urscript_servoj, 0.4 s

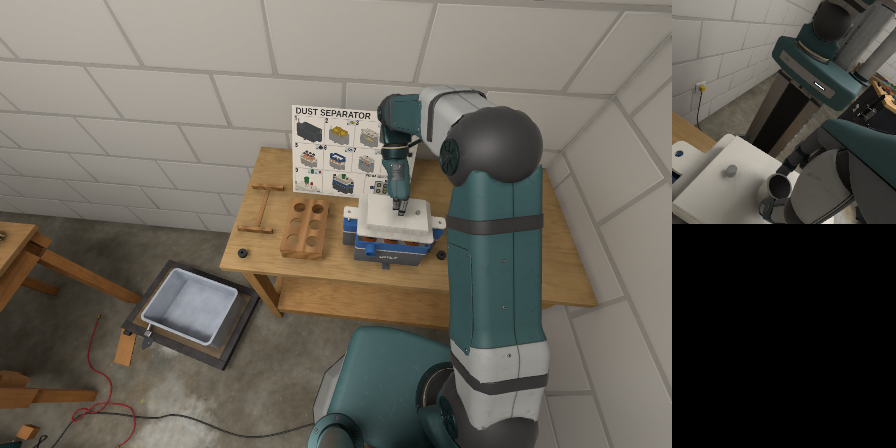R joints -28 41 84 91 -162, 468 188 223, 8 -17 -98, -97 -24 -4, 15, tips 16 26 124, 16 67 125, 7 45 63. Torso joints 709. Base. Head 21 58. Camera 5 198 826, 49 19 -85, 35 -94 0
servoj([-0.4870, 0.7227, 1.4609, 1.5903, -2.8306])
rq_move(215)
set_thumb([0.016, 0.026, 0.124])
set_index([0.016, 0.067, 0.125])
set_middle([0.007, 0.045, 0.063])
set_torso([0.709])
set_base([0.000, 0.000, 0.0000])
set_head([0.3602, 1.0168])

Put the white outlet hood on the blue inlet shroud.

servoj([-0.4925, 0.7323, 1.4611, 1.5816, -2.8140])
rq_move(253)
set_thumb([0.017, 0.038, 0.121])
set_index([0.017, 0.054, 0.122])
set_base([0.000, 0.000, 0.0003])
